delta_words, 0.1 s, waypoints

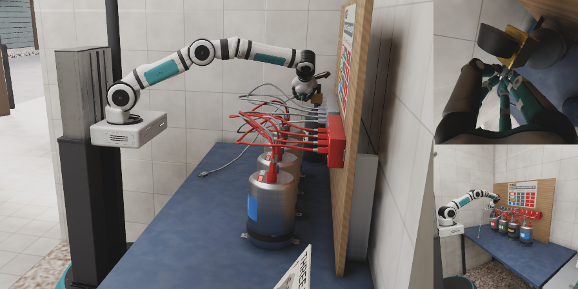R 387 344 1829, 15 70 70, -63 61 -47, 10, tips 0 -23 145, 10 2 151, -1 4 149, -9 8 147, -19 -7 147. Base. Camera 635, 0 29 96, 100 0 0

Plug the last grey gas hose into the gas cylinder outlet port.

R right 2 down 1 near 2 cw 1 open 13t500521489i458508467m481468470r523472472l532512476 B499500500
